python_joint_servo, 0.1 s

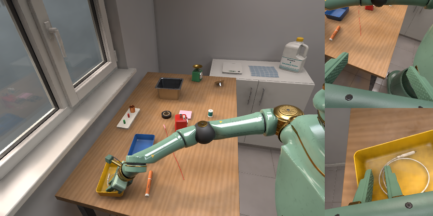R joints 95 11 -86 36 -143 64 30, 812 -205 879, 63 -14 -76, -21 -98 0, 22. L joints 81 49 -35 116 -88 97 -61, 424 116 1113, -9 -82 -57, -99 15 -6, 110. Torso joints 231. Camera 594 315 1625, -4 -81 -58, -99 9 -6
right.servo_j([1.654, 0.191, -1.501, 0.629, -2.492, 1.121, 0.531])
right.gripper.move(0.022)
left.servo_j([1.406, 0.852, -0.619, 2.026, -1.541, 1.702, -1.059])
left.gripper.move(0.110)
torso.move(0.231)

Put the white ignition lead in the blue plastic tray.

right.servo_j([1.651, 0.195, -1.502, 0.637, -2.495, 1.121, 0.536])
